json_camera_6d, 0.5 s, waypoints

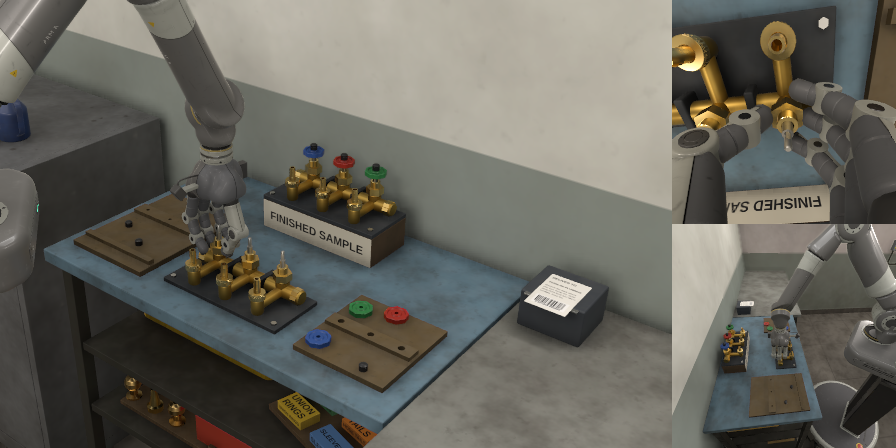R -222 34 1706, -3 88 48, -68 -37 63, 26, tips 0 -23 175, 30 13 175, 0 27 179, -30 14 175. Base. Camera 917, 2 -88 -48
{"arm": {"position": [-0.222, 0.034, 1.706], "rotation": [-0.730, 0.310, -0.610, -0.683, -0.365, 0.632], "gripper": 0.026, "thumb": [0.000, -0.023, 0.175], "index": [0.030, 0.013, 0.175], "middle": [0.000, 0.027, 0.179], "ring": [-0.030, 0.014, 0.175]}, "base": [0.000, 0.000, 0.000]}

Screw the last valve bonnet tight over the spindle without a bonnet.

{"arm": {"position": [-0.226, 0.034, 1.705], "rotation": [-0.949, -0.170, 0.265, 0.314, -0.446, 0.838], "gripper": 0.012, "thumb": [0.000, -0.007, 0.169], "index": [0.030, 0.011, 0.175], "middle": [0.000, 0.007, 0.173], "ring": [-0.030, 0.012, 0.175]}, "base": [0.000, 0.000, -0.001]}
